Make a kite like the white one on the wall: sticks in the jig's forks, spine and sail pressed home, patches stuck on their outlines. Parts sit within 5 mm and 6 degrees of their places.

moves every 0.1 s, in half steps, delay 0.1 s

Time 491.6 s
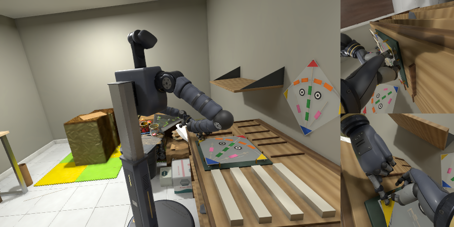C515 R552630539522591534570461560014t515527624i515568626m507544574r490540566l478540559e557567439 L553628557589545496517477596000t533422595i526356596m505459564r490463561l478463555e445575608

R501504506
R501502506
hold
hold
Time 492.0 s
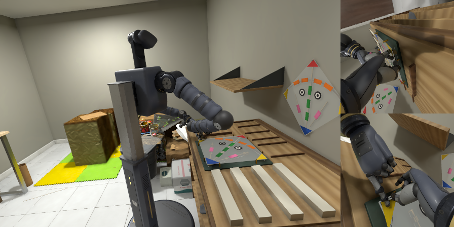C515 R553630540523591534570461560013t514527624i515568626m507544574r490540566l478540559e557567440 L553628557589545495517477596000t533422595i526355596m505459564r490463561l478463555e445575608

Rt501498501
hold
Li503498497
R501498502 Li504496494
R501494502 Li505496494
R498490501t501498500 Li505496494
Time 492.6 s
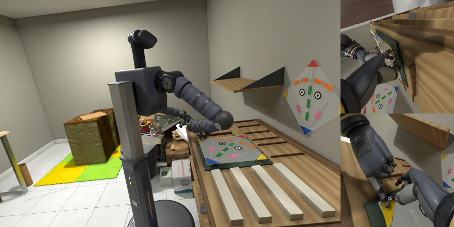C515 R553630540523591534570461560014t515527625i515568626m507544574r490540566l478540559e557567440 L553628557589545495517477596000t533422595i526354594m505459564r490463561l478463555e445575608

R500488500t500500499 Li505496494
R500492496 L499502503i504497495
R500496493t500501500 L500502504i503499498
R500498493 L500502504i501501501
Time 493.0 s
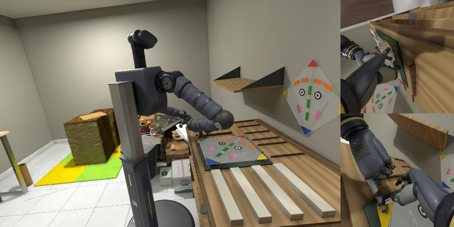C515 R553628540523591534570461559015t515526624i515568626m507544574r490540566l478540559e557566439 L553628557589545495517477596003t533422595i529350588m505459564r490463561l478463555e445575608

R501498495 L500500504i500504506
R500500496 L500500507i498510513
L501500506i498511514
R499500498 Li498512513
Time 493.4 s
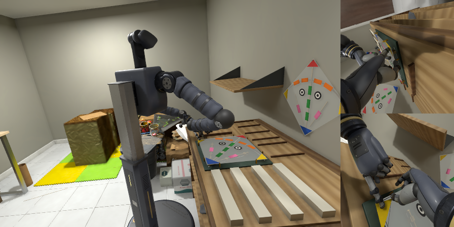C515 R553627538523591534570461559014t515526625i515568626m507544574r490540566l478540559e557565438 L553628558589545495517477596000t533422595i526354594m505459564r490463561l478463555e445575608

Li501512512
L501502502i503508507
Li507501501
Li510494493
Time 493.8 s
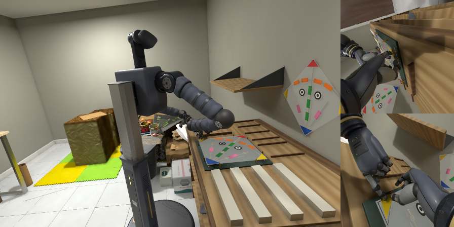C515 R553627538523591534570460559014t515526625i515568626m507544574r490540566l478540559e557565438 L553628558589545495517477596000t533422595i523364605m505459564r490463561l478463555e445575608

Li501499499
Li501499499
Li501499499
L497500499502498499500i501499499
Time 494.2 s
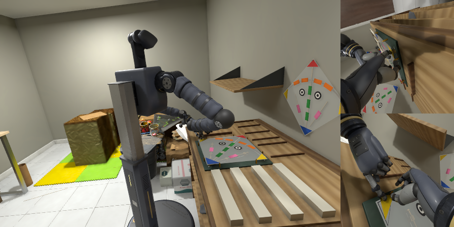C515 R553628538523591534570461559014t515526625i515568626m507544574r490540566l478540559e557565438 L553629559589545495517477596000t533422595i523361601m505459564r490463561l478463555e445575608

L496500500502494499500
L494500501502490499500i501499499
L491500501502490499500i501499499e499484514
L490502499502490499500i501499499e502482515
